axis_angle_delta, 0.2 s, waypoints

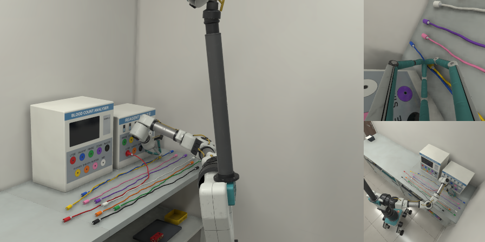R 457 -875 933, -24 -75 -62, 19 59 -79, 0, tips 0 -8 198, 5 3 197, -5 3 197. Base. Camera -2 1280 1660, 15 -96 -23, -98 -17 6

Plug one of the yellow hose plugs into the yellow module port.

position: 0.0 -0.1 -0.4; rotation: -0.67 -0.28 0.69 0.1; gripper: 0.9; thumb: 0.0 -0.4 0.2; index: 0.4 0.3 0.2; middle: -0.5 0.3 0.2
base: 0.0 0.0 0.0
